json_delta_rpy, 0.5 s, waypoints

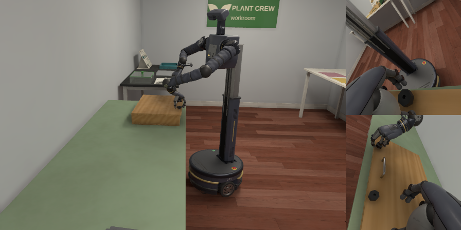R 353 -181 1022, 0 0 -100, 81 59 0, 61, tips 15 9 125, 23 85 126, 6 85 125, -10 40 66, -21 39 60. L 475 155 919, 0 0 -100, 100 6 0, 52, tips 15 -13 124, 23 -81 125, 6 -80 126, -10 -40 66, -21 -39 60. Base. Camera 1305 2095 1588, -35 -88 -33, -93 37 2

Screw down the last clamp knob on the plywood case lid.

{"right": {"position": {"x": -0.1, "y": 0.5, "z": 0.3}, "thumb": {"thumb_x": 0.1, "thumb_y": -0.1, "thumb_z": 0.0}, "index": {"index_x": 0.0, "index_y": 0.2, "index_z": 0.0}, "middle": {"middle_x": 0.0, "middle_y": 0.2, "middle_z": 0.0}, "ring": {"ring_x": -0.1, "ring_y": 0.3, "ring_z": -0.7}, "little": {"little_x": 0.4, "little_y": 0.0, "little_z": -0.3}}, "left": {"position": {"x": -0.2, "y": 0.3, "z": 0.4}, "rotation": {"roll": 0.1, "pitch": -0.1, "yaw": 47.0}, "grip": 0.55, "thumb": {"thumb_x": 0.1, "thumb_y": -0.1, "thumb_z": 0.0}, "index": {"index_x": 0.0, "index_y": -0.1, "index_z": 0.0}, "middle": {"middle_x": 0.0, "middle_y": 0.1, "middle_z": 0.0}, "ring": {"ring_x": 0.0, "ring_y": 0.1, "ring_z": -0.9}, "little": {"little_x": 0.2, "little_y": 0.0, "little_z": 0.1}}, "base": {"forward": 0.1, "left": 0.0, "turn_left": 0.0}}
